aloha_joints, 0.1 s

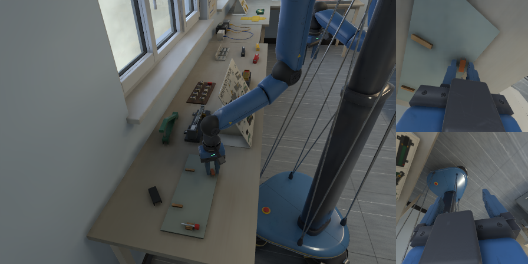R joints 8 -26 137 0 -111 -8, 260 -240 1011, 0 0 -100, 0 -100 0, 94. L joints 75 -9 80 0 -71 -102, 150 473 770, 0 0 -100, -45 -89 0, 27. Torso joints 833. Base. Camera -397 892 1501, 66 -44 -61, -59 -81 -6
[1.306, -0.161, 1.397, 0.000, -1.235, -1.777, 0.29, 0.134, -0.461, 2.396, 0.000, -1.935, -0.134, 1.00, 0.833, 0.000, 0.000, 0.000]

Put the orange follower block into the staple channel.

[1.306, -0.160, 1.395, 0.000, -1.234, -1.777, 0.09, 0.134, -0.461, 2.396, 0.000, -1.935, -0.134, 1.00, 0.833, 0.000, 0.000, 0.000]
